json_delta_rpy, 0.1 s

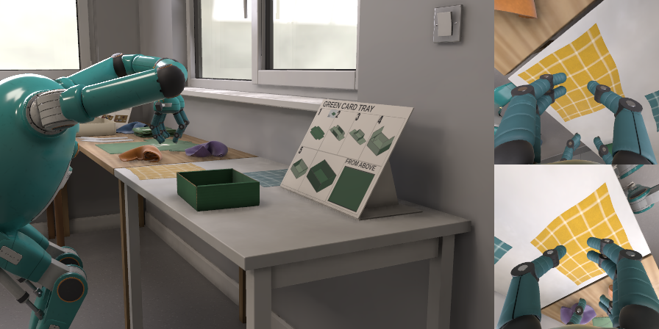R 463 -55 126, 1 2 -100, -85 53 0, 31, tips 0 -24 145, 12 23 147, -12 23 147. L 515 90 124, -1 -2 -100, 85 -53 0, 31, tips 0 25 145, 12 -23 146, -12 -23 147. Base. Camera 11 -1948 365, 36 92 -17, 93 -36 -1

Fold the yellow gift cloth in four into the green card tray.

{"right": {"position": {"x": 1.4, "y": -3.0, "z": -4.9}, "rotation": {"roll": -0.2, "pitch": 0.1, "yaw": 2.8}}, "left": {"position": {"x": -2.9, "y": 3.4, "z": -5.2}, "rotation": {"roll": 0.2, "pitch": 0.0, "yaw": 2.8}, "grip": 0.24}}
